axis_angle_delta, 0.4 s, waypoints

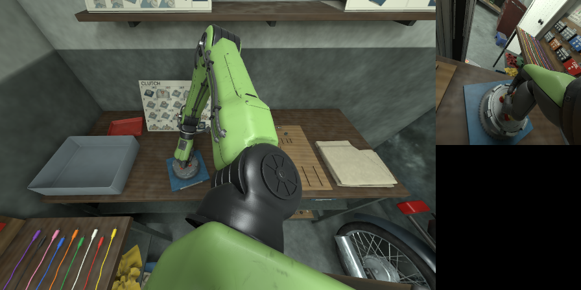R 355 -341 93, 1 -2 -100, -2 100 -2, 0, tips 19 35 106, 19 56 107, 6 45 70, -10 42 62. Base. Head -66 52. Camera 81 -69 694, 25 -56 -79, -91 -41 0

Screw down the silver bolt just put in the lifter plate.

position: 0.0 0.0 0.0; rotation: 0.97 0.26 -0.05 0.2; gripper: 0.4; thumb: -0.8 -0.2 0.0; index: 0.7 0.3 0.0; middle: 0.0 0.0 -0.1; ring: 0.0 0.0 0.0
base: 0.0 0.0 0.0
